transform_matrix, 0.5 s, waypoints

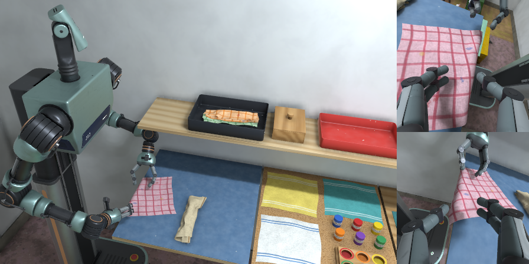R 208 -46 830, 7 87 -48, 94 10 32, 52, tips 0 -35 146, 12 34 147, -12 34 147. L 228 141 820, 4 -71 -71, -97 -20 15, 52, tips 0 35 145, 12 -34 146, -12 -34 147. Base. Camera 747 -1020 1975, -18 81 -56, 97 23 2
right matrix: -0.334 0.940 0.069 0.208 0.474 0.105 0.874 -0.046 0.815 0.325 -0.480 0.830; gripper: 0.052; thumb: 0.000 -0.035 0.146; index: 0.012 0.034 0.147; middle: -0.012 0.034 0.147
left matrix: 0.247 -0.968 0.038 0.228 -0.678 -0.201 -0.707 0.141 0.693 0.149 -0.706 0.820; gripper: 0.052; thumb: 0.000 0.035 0.145; index: 0.012 -0.034 0.146; middle: -0.012 -0.034 0.147
base: 0.000 0.000 0.000

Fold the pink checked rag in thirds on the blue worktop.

right matrix: -0.133 0.988 -0.073 0.223 0.489 0.130 0.863 -0.022 0.862 0.079 -0.500 0.811
left matrix: 0.247 -0.968 0.038 0.227 -0.677 -0.201 -0.708 0.145 0.693 0.149 -0.706 0.810; gripper: 0.053; thumb: 0.000 0.034 0.145
